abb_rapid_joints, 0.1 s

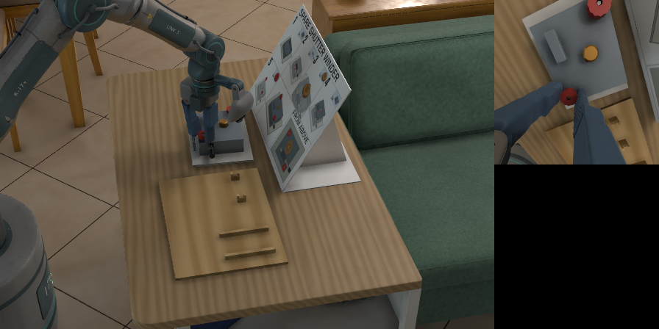R joints -35 47 85 0 48 164, 547 361 64, 0 0 -100, 78 -63 0, 26. Torso joints 244. Base. Camera 442 -1268 1239, 10 78 -61, 99 -13 -2
MoveAbsJ [-34.9,47.0,85.4,0.2,47.5,163.7], vmax, fine, tool0;
g_MoveTo 25.6;
Set_torso [243.8];
Set_base [0.0,0.0,0.0];

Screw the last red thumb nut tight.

g_MoveTo 40.6;
